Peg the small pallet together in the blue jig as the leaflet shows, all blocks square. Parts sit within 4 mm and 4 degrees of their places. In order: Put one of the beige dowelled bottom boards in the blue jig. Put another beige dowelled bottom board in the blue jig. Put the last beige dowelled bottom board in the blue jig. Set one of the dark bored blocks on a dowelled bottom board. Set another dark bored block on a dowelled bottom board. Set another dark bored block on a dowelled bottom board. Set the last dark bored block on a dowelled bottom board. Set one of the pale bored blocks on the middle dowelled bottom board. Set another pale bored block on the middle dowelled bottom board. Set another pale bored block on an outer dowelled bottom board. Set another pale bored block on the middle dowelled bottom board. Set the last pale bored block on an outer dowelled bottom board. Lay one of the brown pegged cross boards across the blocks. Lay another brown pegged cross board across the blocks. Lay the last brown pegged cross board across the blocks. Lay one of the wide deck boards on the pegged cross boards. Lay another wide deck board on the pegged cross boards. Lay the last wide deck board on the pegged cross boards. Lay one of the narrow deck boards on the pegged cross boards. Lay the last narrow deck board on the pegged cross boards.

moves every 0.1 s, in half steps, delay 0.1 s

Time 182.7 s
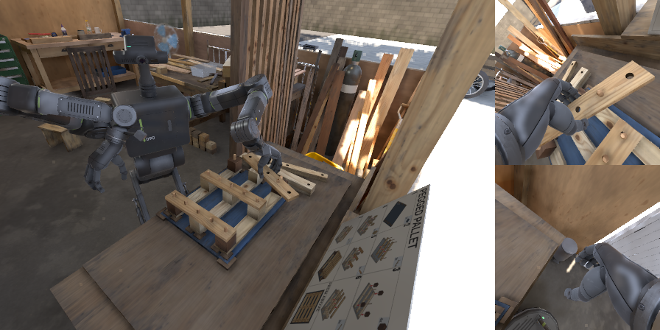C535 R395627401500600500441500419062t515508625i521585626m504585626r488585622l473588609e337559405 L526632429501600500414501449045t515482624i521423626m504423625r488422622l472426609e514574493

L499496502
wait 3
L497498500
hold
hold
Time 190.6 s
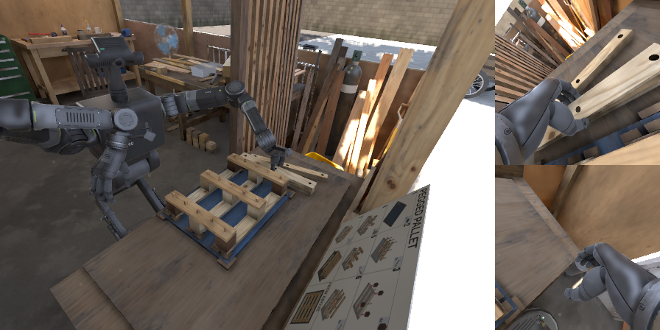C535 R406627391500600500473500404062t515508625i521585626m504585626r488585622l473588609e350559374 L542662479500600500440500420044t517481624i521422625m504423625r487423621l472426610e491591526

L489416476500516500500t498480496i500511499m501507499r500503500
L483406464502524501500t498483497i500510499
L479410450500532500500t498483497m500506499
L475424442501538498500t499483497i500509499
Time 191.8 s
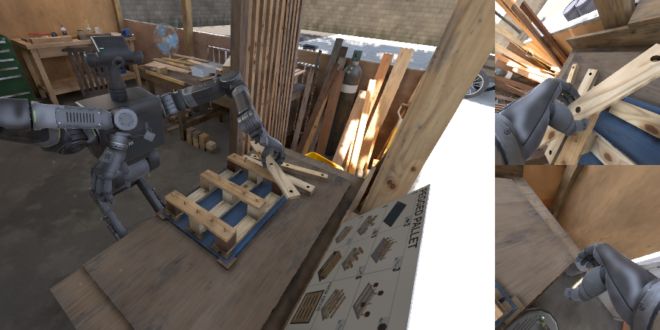C535 R406627391500600500473500404062t515508625i521585626m504585626r488585622l473588609e350559374 L531638450500600501404500472045t516482624i521423625m504423625r488423622l472426610e487578519

L472498432499544502500i500514498
L473498435500544500500
L471496434498544499500t500474494e496500479
L474496433498544499500e496500473
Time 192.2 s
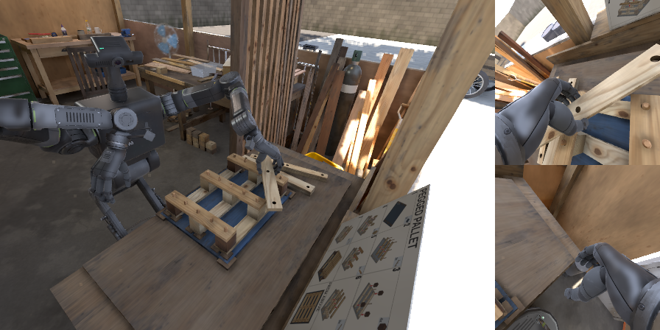C535 R406627391500600500473500404062t515508625i521585626m504585626r488585622l473588609e350559374 L526638436500600501400500505044t516482624i521423625m505423625r487423621l472426610e487579514

L474496433500544500500t500476495i500513498
L474496433500544500500t500477495i500512498
L471498434500544500500t500478495m500507499r500503500
L473498435497544500500i500511498
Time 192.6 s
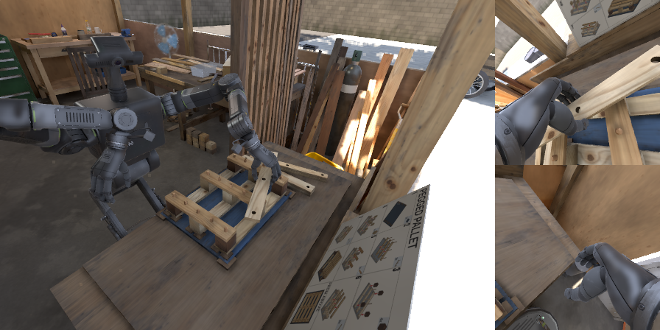C535 R406627391500600500473500404062t515508625i521585626m504585626r488585622l473588609e350559374 L521638423500600501406500533045t516483624i521423625m505423625r487423621l472426610e486581509

L474500439499542502500t499479495
L480502448499536502500
L483504461500526500500t500478495e496508473
L489506476498518499500
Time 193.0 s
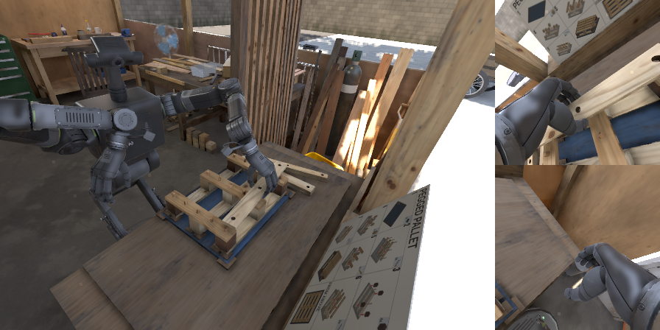C535 R406627391500600500473500404062t515508625i521585626m504585626r488585622l473588609e350559374 L516638412500600501417499556045t515483624i521423625m504423626r487422622l472426610e486584504

L493502487498510499500t501476495i499512498m500508498r501504499
hold
hold
hold
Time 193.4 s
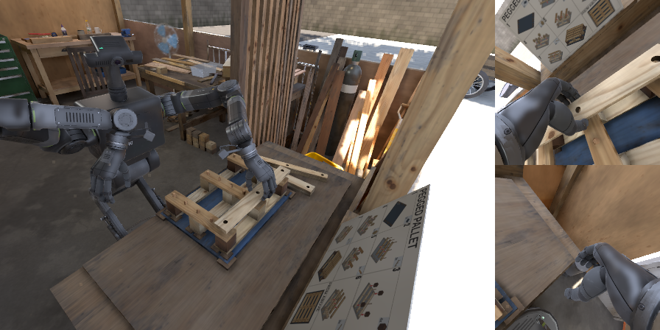C535 R406627391500600500473500404062t515508625i521585626m504585626r488585622l473588609e350559374 L515639409500600501421500561045t515482624i521423625m504423625r488423621l472426610e486584503

L499504504498500499500
L499510504
L498518506498498499500
L498522506498498499500
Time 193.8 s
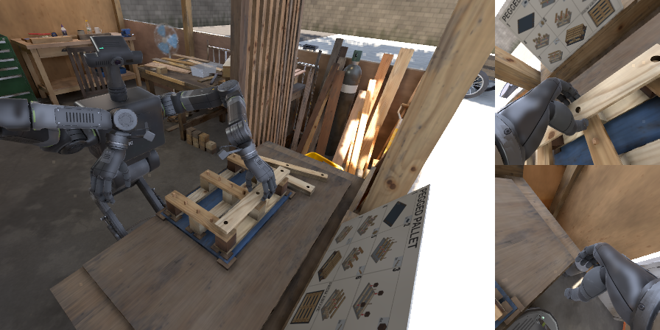C535 R406627391500600500473500404062t515508625i521585626m504585626r488585622l473588609e350559374 L515641409501600500421501561045t515482624i521423625m504423625r488423621l472426610e486585503

L499524504
L500522503
L499516502
L499512502
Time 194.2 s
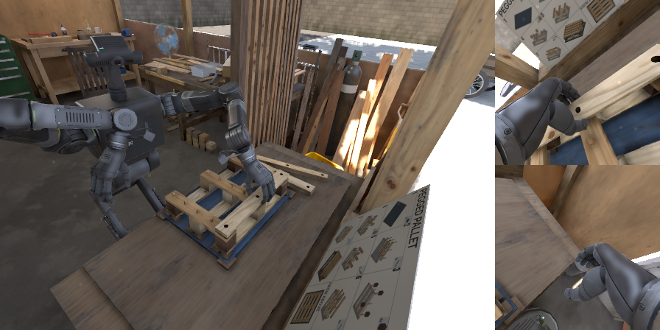C535 R406627391500600500473500404062t515508625i521585626m504585626r488585622l473588609e350559374 L515645409501600499421501561045t515483624i521423625m504423625r488423621l472426610e487586504

L499506502
hold
hold
Lt500488498i500506499m500504499r500502500
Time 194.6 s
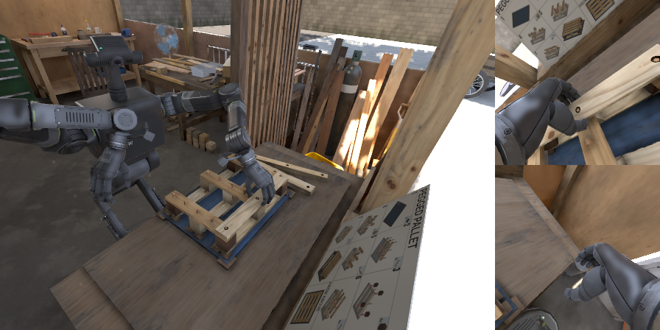C535 R406627391500600500473500404062t515508625i521585626m504585626r488585622l473588609e350559374 L515647409501600499421501561047t515484624i521422625m504422626r488422622l472426610e487587503

Lt499500500i500501500m500501500r500500501
L499498502t500501500i500499500m500499500r500499500l500499500
L498494503t500501500i500498500m500498500r500498500l500498500
L499482504t500501500i500498500m500498500r500497499l500497500
L501470508498496499500t500502500i500497500m500497500r500497500l500496500
L505460517498490499500t500507500i500493500m500494500r500494500l500490500
L508460529500482500500i500495500m500495500l500491500e495472516
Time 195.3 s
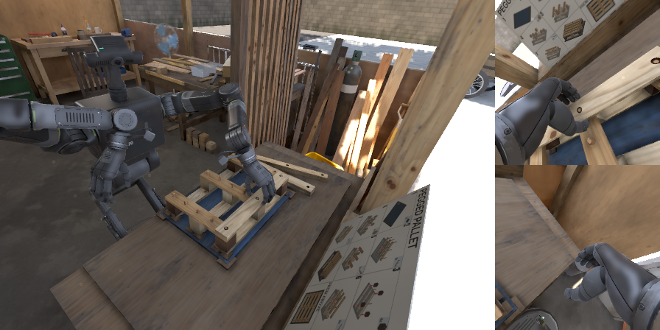C535 R406627391500600500473500404062t515508625i521585626m504585626r488585622l473588609e350559374 L516645410501600499420501560051t515485624i521420625m504420626r488419621l472422610e487586504

L515466545500474500500t500504500i500498500l500494499e496470518
L519478556500466500500t500501500m500500499
L523488564500460500500
L525494568500456500500
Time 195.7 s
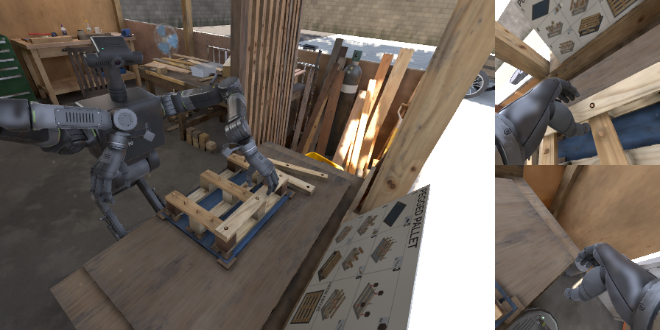C535 R406627391500600500473500404062t515508625i521585626m504585626r488585622l473588609e350559374 L519639418501600499410502544061t515491624i521415625m504415625r488415622l472413609e486581509

L524498570500456500500m500500501
L525498571500456500500
L524498570500456500500e500490526
L524498570502456501500e498488522
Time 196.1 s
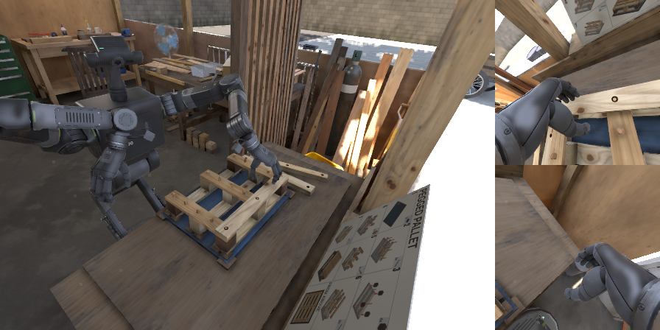C535 R406627391500600500473500404062t515508625i521585626m504585626r488585622l473588609e350559374 L524638431502600499401502516061t515491624i521415625m504415626r488415622l472413609e487580515

L522498569502456501500
L525496568500456500500
L525500571500454500500
L524498570500456500500
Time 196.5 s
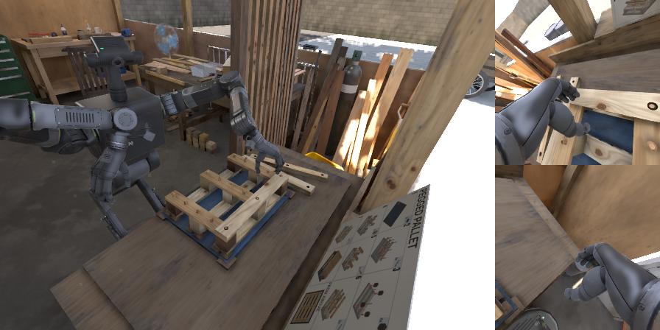C535 R406627391500600500473500404062t515508625i521585626m504585626r488585622l473588609e350559374 L528638443501600499400501491061t515491624i521415625m504415626r488415622l472413609e487578518

L524498570500456503500
L523498567499456502500e500498516
L525500568500456500500e500498516
L525500568500456500500e500500516
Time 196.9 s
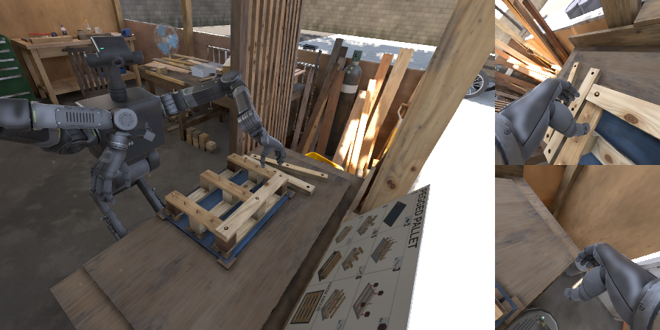C535 R406627391500600500473500404062t515508625i521585626m504585626r488585622l473588609e350559374 L533639457501600499409500459061t515491624i521415625m504415626r488415622l472413609e488579523

L524506570502456501500
L523518567502458501500
L522538563500460500500
L519558556500464500500
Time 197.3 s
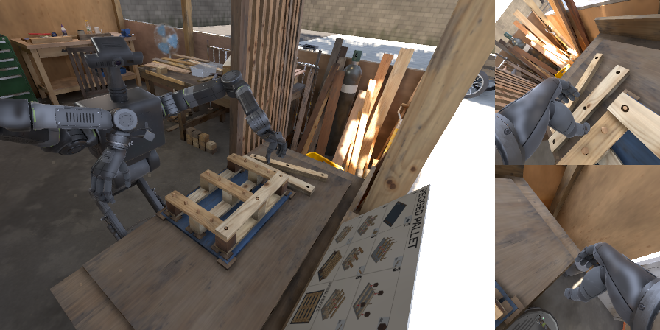C535 R406627391500600500473500404062t515508625i521585626m504585626r488585622l473588609e350559374 L538640468500600500422500438061t515491624i521415625m504415626r488415622l472413609e488580526

L516576548500470500500
L513580536501476498500e511536496
L509570525501484498500e508530496
L503550515500490500500e505518494
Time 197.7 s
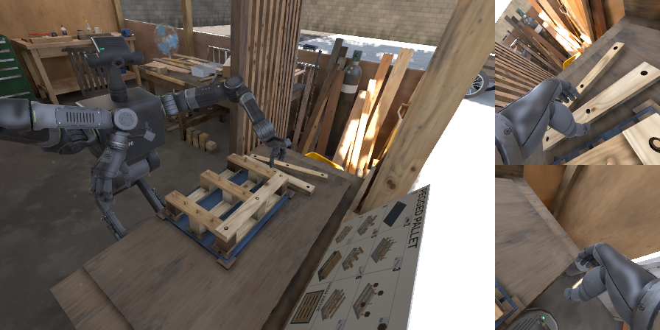C535 R406627391500600500473500404062t515508625i521585626m504585626r488585622l473588609e350559374 L542655478501600500438500422061t515491624i521415625m504415626r488415622l472413609e491588527

L499526507e504512495
Le502506497
L497500500
hold
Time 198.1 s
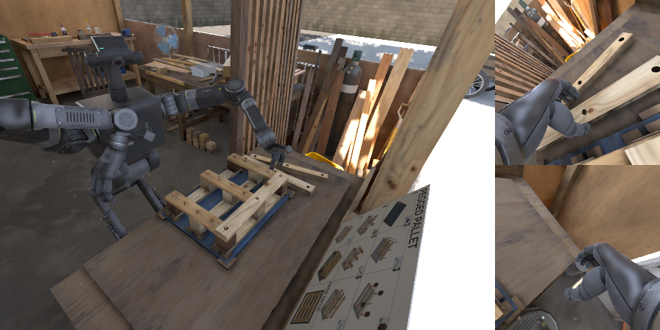C535 R406627391500600500473500404062t515508625i521585626m504585626r488585622l473588609e350559374 L542661480500600500440500420061t515491624i521415625m504415626r488415622l472413609e491590526

hold
hold
L500506500
L500514500
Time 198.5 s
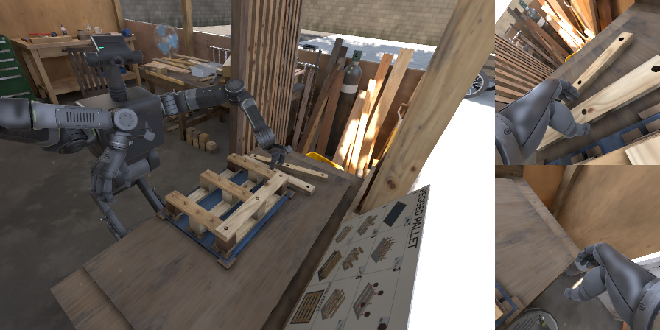C535 R406627391500600500473500404062t515508625i521585626m504585626r488585622l473588609e350559374 L542661480500600500440500420061t515491624i521415625m504415626r488415622l472413609e491590527

L498526499
L498530499502500501500
L498526499
L499514502t500497500i500503500m500503500r500503500l501504500
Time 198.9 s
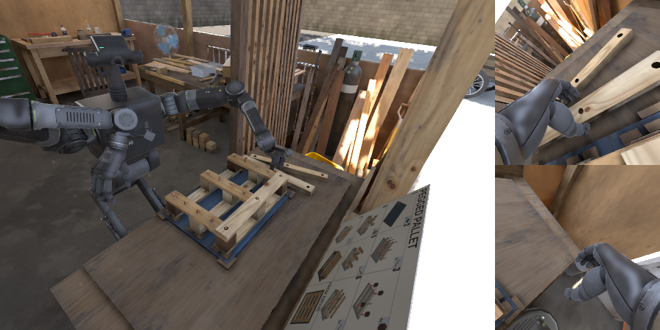C535 R406627391500600500473500404062t515508625i521585626m504585626r488585622l473588609e350559374 L542666479500600500440500420061t515491624i521415625m504415626r488415622l472413609e492593525

L497504500t500492500i500508500m500509500r500508500l501510500
L496500502t500499500i500501500m500501500r500506500l500505500
Lt500489499i500505500m500503499r500506500l500504500
Lt502475495i500513498m500507498r500505500l500503500
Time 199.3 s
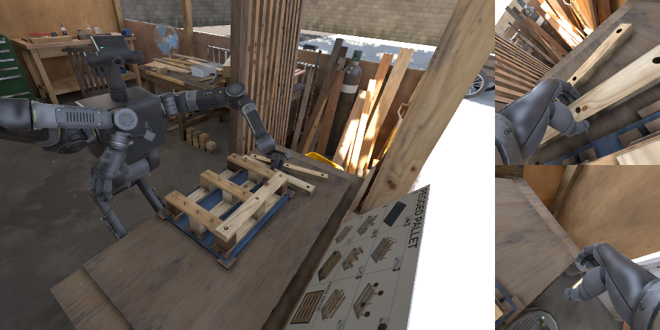C535 R406627391500600500473500404062t515508625i521585626m504585626r488585622l473588609e350558374 L542667479500600500440500420052t515487624i521419625m504420626r488421622l473420609e492593525

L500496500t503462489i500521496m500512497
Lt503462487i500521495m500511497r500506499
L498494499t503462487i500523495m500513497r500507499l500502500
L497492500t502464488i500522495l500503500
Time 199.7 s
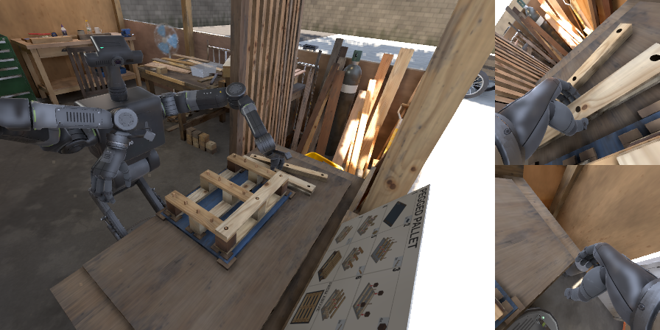C535 R406627391500600500473500404062t515508625i521585626m504585626r488585622l473588609e350558374 L542667479500600500440500420044t516481624i521422625m504422625r488422622l473424609e492593525

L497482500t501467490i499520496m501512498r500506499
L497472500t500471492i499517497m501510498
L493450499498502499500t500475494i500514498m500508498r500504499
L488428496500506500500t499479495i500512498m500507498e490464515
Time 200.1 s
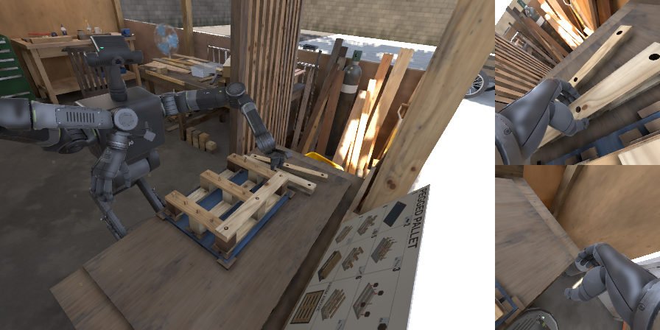C535 R406627391500600500473500404062t515508625i521585626m504585626r488585622l473588609e350558374 L542665479500600500440500420044t516482624i520422625m504423625r487423622l473426609e492592525

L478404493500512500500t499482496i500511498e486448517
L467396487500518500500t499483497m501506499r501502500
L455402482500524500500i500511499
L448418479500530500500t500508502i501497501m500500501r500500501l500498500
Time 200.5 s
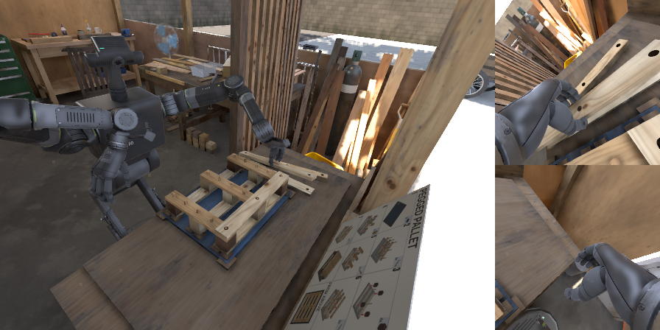C535 R406627391500600500473500404062t515508625i521585626m504585626r488585622l473588609e350559374 L539650478500600500435500424029t515472623i520429624m504427624r488426621l473426609e490584529

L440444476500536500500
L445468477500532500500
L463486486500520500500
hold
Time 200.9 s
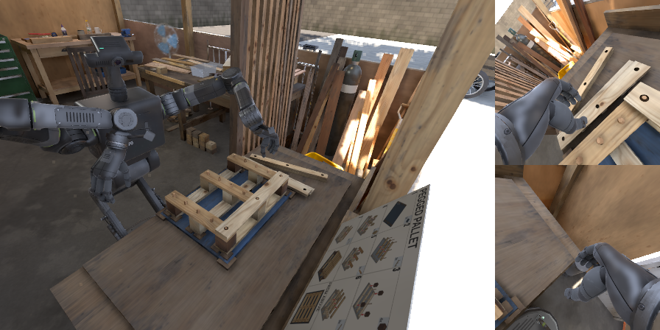C535 R406627391500600500473500404062t515508625i521585626m504585626r488585622l473588609e350559374 L529638474500600500420500440037t515479624i521427625m504427625r488426622l473425609e487578534

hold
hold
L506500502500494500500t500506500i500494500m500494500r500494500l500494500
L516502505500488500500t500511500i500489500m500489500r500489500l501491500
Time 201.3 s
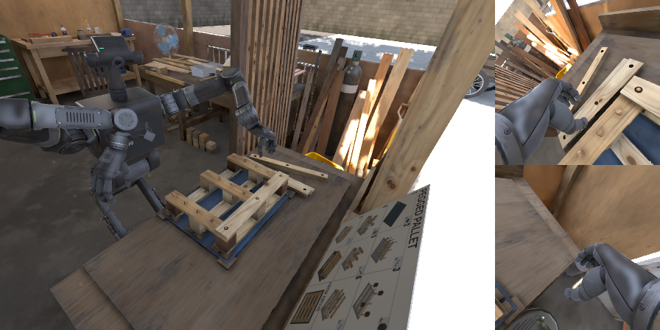C535 R406627391500600500473500404062t515508625i521585626m504585626r488585622l473588609e350559374 L527638473500600500418500442038t515479625i521427625m504427625r488426622l473424609e487578534

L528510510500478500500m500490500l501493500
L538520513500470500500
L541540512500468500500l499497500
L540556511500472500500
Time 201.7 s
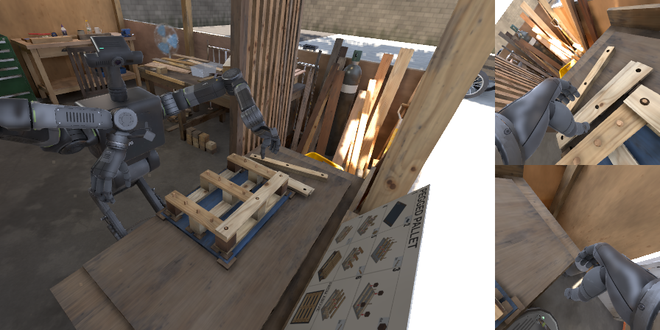C535 R406627391500600500473500404062t515508625i521585626m504585626r488585622l473588609e350559374 L533641475500600500428500430059t515490625i521416625m504416625r488415622l473416609e489581530

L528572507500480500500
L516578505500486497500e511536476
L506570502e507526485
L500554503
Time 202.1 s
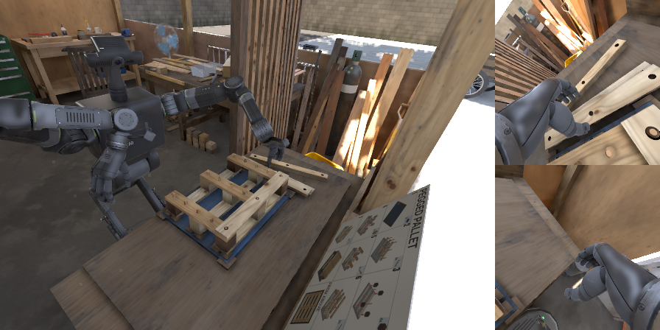C535 R406627391500600500473500404062t515508625i521585626m504585626r488585622l473588609e350559374 L538655476500600500438500422060t515490625i521416625m504416625r488415622l472413609e491588525

L499528502500500500500
hold
hold
hold
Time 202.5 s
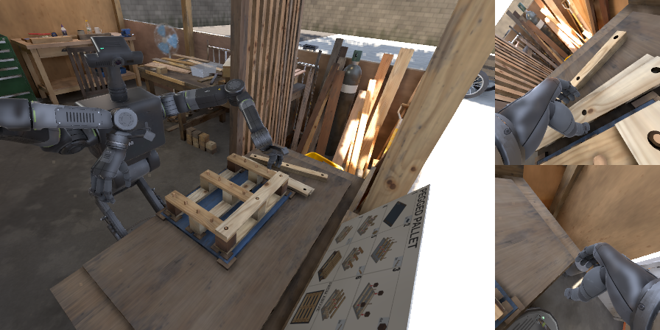C535 R406627391500600500473500404062t515508625i521585626m504585626r488585622l473588609e350559374 L539660476500600500438500422060t515490625i521416625m504416625r488415622l472413609e491589525

L497506500
L497518500
L497530500
L497534500
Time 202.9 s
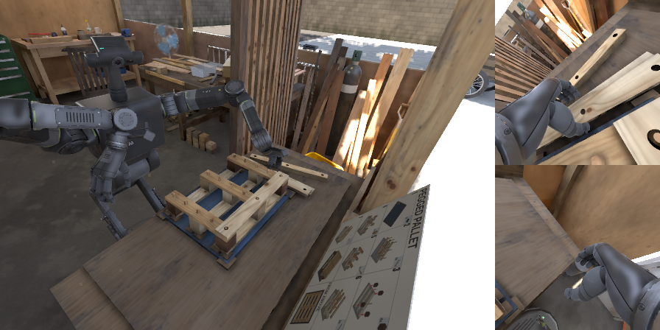C535 R406627391500600500473500404062t515508625i521585626m504585626r488585622l473588609e350559374 L538663476500600500438500422060t515490625i521416625m504416625r488415622l472413609e491591524

L496528502
L496516502t500497500i500503500m500503500r500502500l500503500
L498506503t500491500i500509500m500508500r500508500l500509500
Lt500496500i500502500m500501500r500506500l500506500
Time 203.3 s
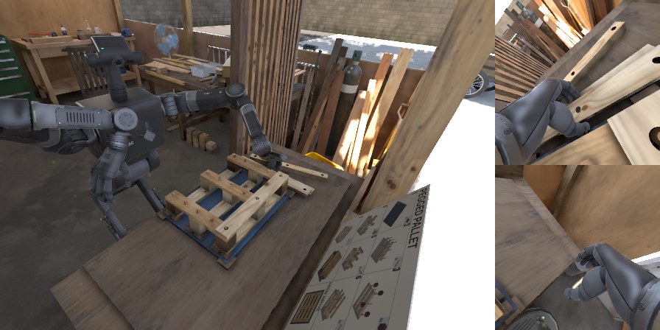C535 R406627391500600500473500404062t515508625i521585626m504585626r488585622l473588609e350559374 L538668476500600500438500422053t515487625i521420625m504419625r488418622l472418609e492593524

Lt501484498i499508500m500504500r500506500l500505500
L498498499t500501500i500504500m500504500l500503500
L498496499i500499500m500505500r500501500l500503500
L498494499t501489498i500505499m500502499r500502499l500502500
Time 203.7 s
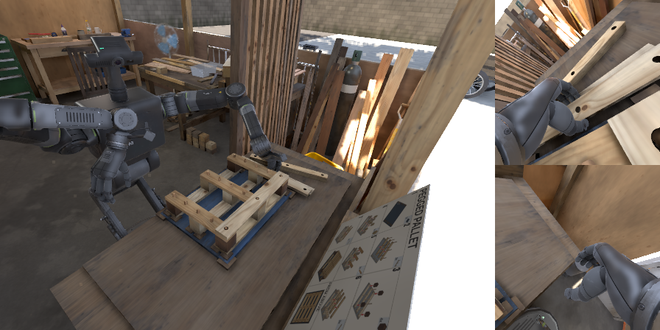C535 R406627391500600500473500404062t515508625i521585626m504585626r488585622l473588609e350559374 L538668476500600500438500422048t515485625i521422625m504422626r487422622l472423609e492593524

Lt502470493i499513498m500504499r500504499
L499492502t504458486i499520496m500508498r500505499
L499480502i500521496m500510498r500506499
L499468502t502463488i500523495m500511497l500502500
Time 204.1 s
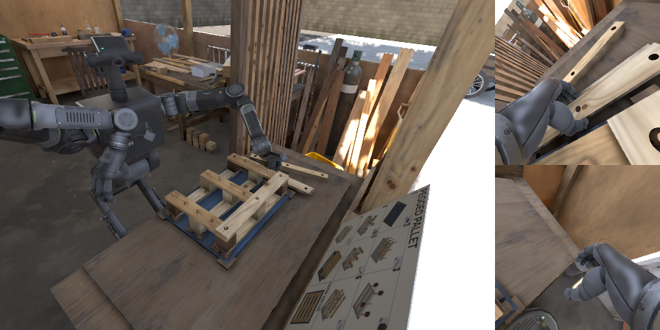C535 R406627391500600500473500404062t515508625i521585626m504585626r488585622l473588609e350559374 L538667476500600500438500422044t516481624i520422625m504422625r487423622l472424609e492593524

L497460500t501466489i500522495
L497460500t500470492i500518497m501509498r501505499
L497472500t500474493i500516497m501507498
Lt499477495i500514498r501504500
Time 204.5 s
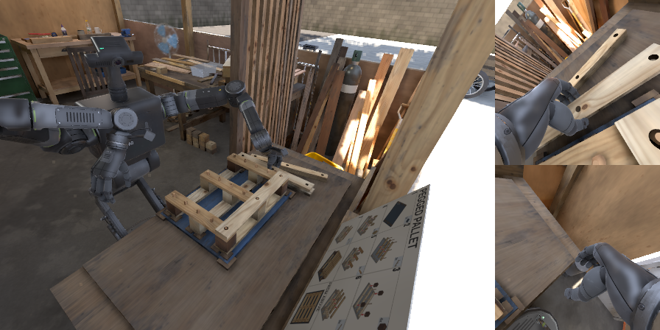C535 R406627391500600500473500404062t515508625i521585626m504585626r488585622l473588609e350559374 L538661476500600500438500422044t516481624i521422625m504422625r487423622l472426609e491591525

Lt499480496i499512499m500506499r500503500
Lt498481496m500505499
Lt499481496i500511498
L497490500
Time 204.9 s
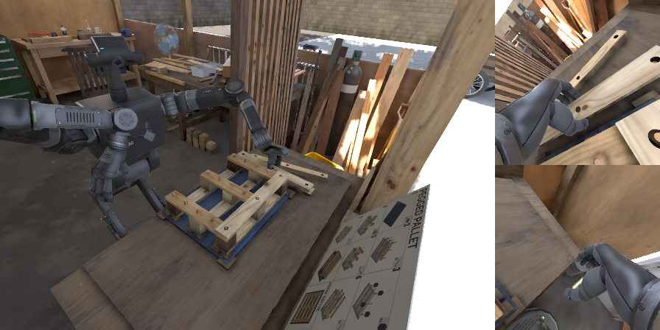C535 R406627391500600500473500404062t515508625i521585626m504585626r488585622l473588609e350559374 L538660476500600500438500422045t515482624i521422626m504422625r487423622l472426609e491590525

L497478500t500479496i500512498
L496454499499502502500t501477495i500513498m500506499e495478503
L494432498499504502500t501475494r500504499e489462507
L484414495500508500500
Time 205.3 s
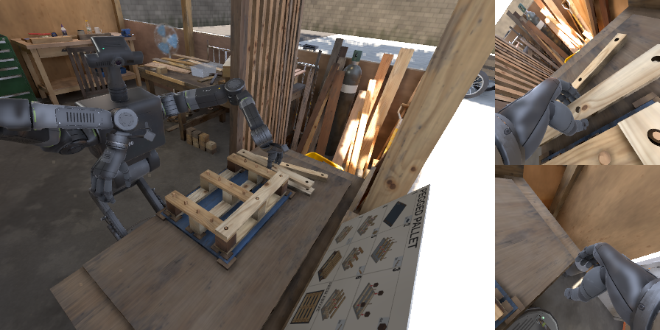C535 R406627391500600500473500404062t515508625i521585626m504585626r488585622l473588609e350559374 L538655476500600500437500422045t515482624i521423625m504422625r487423622l472426609e491589526

L472408490500516500500
L458420485500524500500
L448442482498532499500
L436464477498538499500
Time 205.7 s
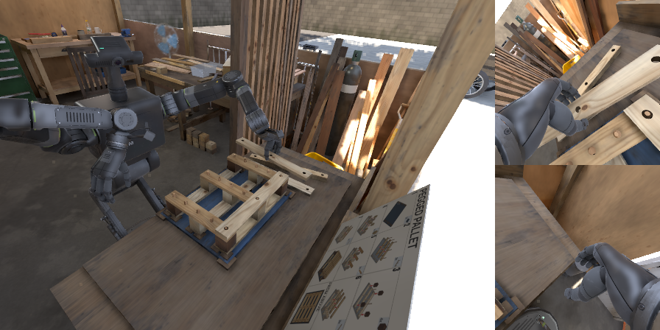C535 R406627391500600500473500404062t515508625i521585626m504585626r488585622l473588609e350559374 L533640474500600500429500430045t515482624i521423625m504422625r487422622l472426609e488581529

L432482477500542500500
L430492473500544500500e493486522
L429498474500544500500e494488518
L427498473500544500500e493488515
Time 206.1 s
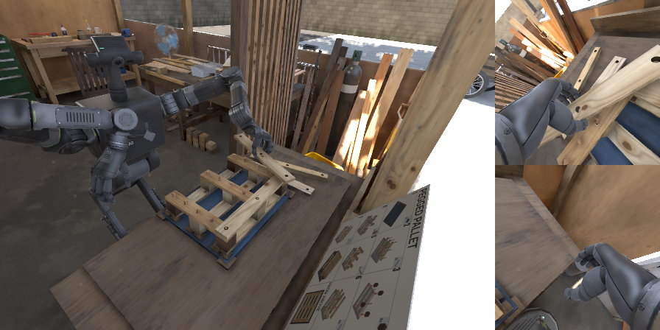C535 R406627391500600500473500404062t515508625i521585626m504585626r488585622l473588609e350559374 L519637468500600499411500455045t515482624i521423625m504422625r487422622l472426609e487577535

L427498473500544500500
L428496471499544502500
L429496474499544502500
L429496474498544499500
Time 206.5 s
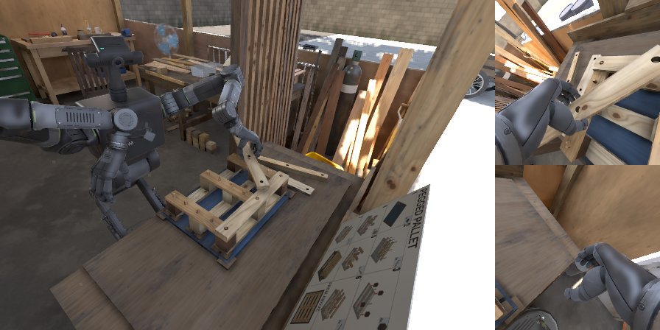C535 R406627391500600500473500404062t515508625i521585626m504585626r488585622l473588609e350559374 L507637464500600499402500479045t515482624i521423625m504422625r487422622l472426609e486576537

L429498474498544499500
L429498474498542499500e496490499
L429498474500542500500
L427498473500544500500
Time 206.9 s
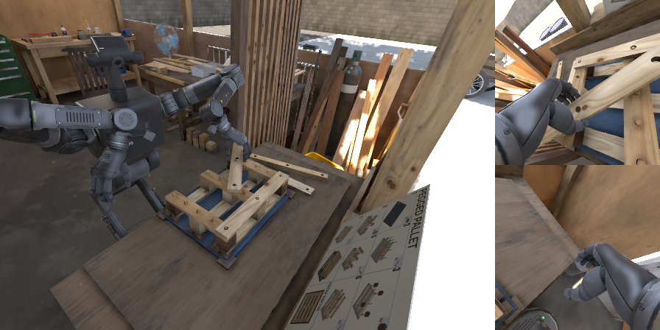C535 R406627391500600500473500404062t515508625i521585626m504585626r488585622l473588609e350559374 L492637458501600498401501510045t515482624i521423625m504422625r487422622l472426609e485574537

L427498473500546500500
L429498474499544502500
L431498474497544500500
L431500474498542499500e499492489
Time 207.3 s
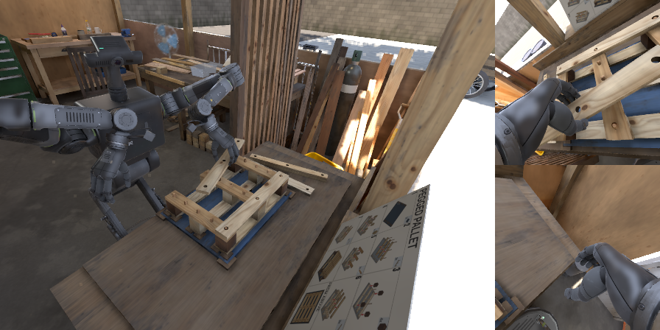C535 R406627391500600500473500404062t515508625i521585626m504585626r488585622l473588609e350559374 L480637453500600498406501535045t515482624i521423625m504422625r487422622l472426609e485574536

L435502476498540499500e496492482
L442508480500536500500
L454512484500528500500
L467518490500518500500
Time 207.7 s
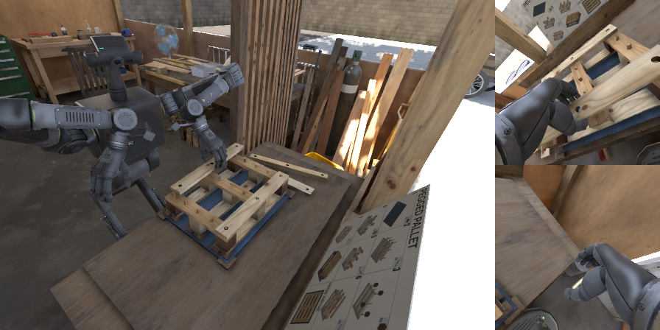C535 R405627391500600500473500404062t515508625i521585626m504585626r488585622l473588609e350559374 L468639449500600498420502560045t515482624i521423625m504422625r487422622l472426609e485574533

L482516494500510500500
L491512498
hold
L499500502
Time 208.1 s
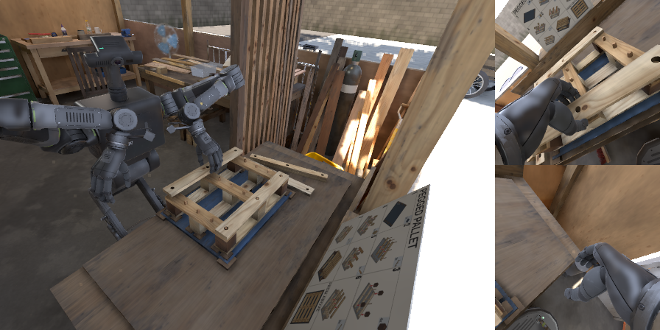C535 R406627391500600500473500404062t515508625i521585626m504585626r488585622l473588609e350559374 L465642448500600498422502563045t515482624i521423625m504422625r487422622l472426609e486575531

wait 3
L500500500
L500502500500498500500
L500508500
L500510500500496500500
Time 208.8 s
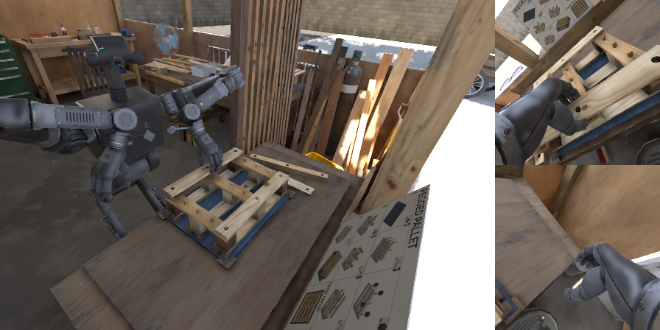C535 R406627391500600500473500404062t515508625i521585626m504585626r488585622l473588609e350559374 L466642447500600498422502563045t515482624i521423625m504422625r487422622l472426609e486575530

L500516500
L499518502
L499518502
L497514500
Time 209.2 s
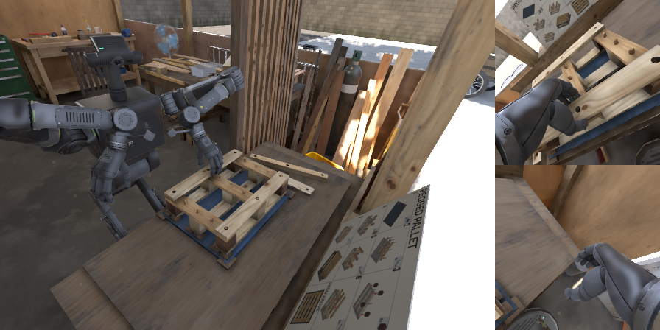C535 R406627391500600500473500404062t515508625i521585626m504585626r488585622l473588609e350559374 L466646447500600498421501561045t515482624i521423625m504422625r487422622l472426609e487577529

hold
L499502502
hold
L499500502
hold
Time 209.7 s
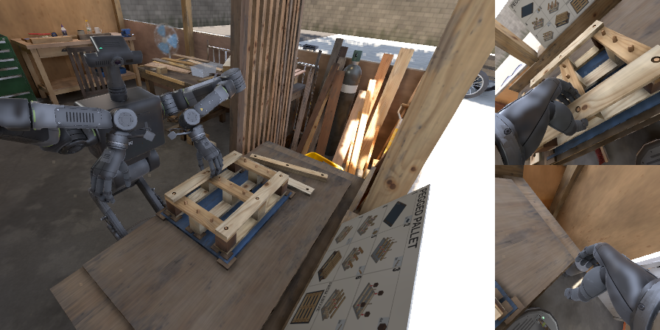C535 R406627391500600500473500404062t515508625i521585626m504585626r488585622l473588609e350559374 L466647447500600498421502561047t515483624i521422625m504422625r487422622l472426609e487578528

Lt501488498i499507499m500503499r500502500
Lt500499500i500501500m500501500r500501500
L499498502t500501500i500499500m500499500r500499500l500499500
Lt500501500i500498500m500498500r500498500l500498500
L499490502t500501500i500498500m500497500r500497500l500497500
L500480503500498500500t500502500i500497500m500497500r500497500l500496500e492484504
L506468505500494500500t500508500i500494500m500494500r500494500l500490500
L517462508500490500500t500507500i500495500m500496500l501492500
